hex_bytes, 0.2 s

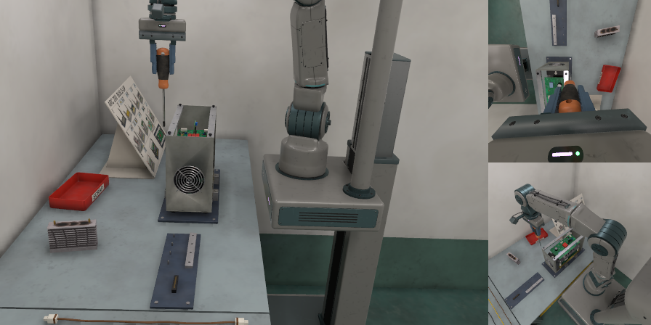R -192 213 1121, 0 100 -1, -99 0 -13, 31. Base. Camera 639, 2 38 93, 100 -6 0

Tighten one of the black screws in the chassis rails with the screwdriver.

78676D8047FB80273DCCE800800800
